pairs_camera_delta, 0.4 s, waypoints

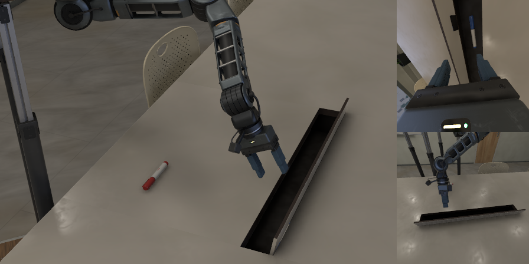R 200 102 1793, 45 83 33, -79 20 58, 63. Camera 1941, -4 -84 -55

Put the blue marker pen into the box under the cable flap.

position x=-4 y=-16 z=-9 rotation rx=-4.7 ry=+4.8 rz=-6.0 grip=+31
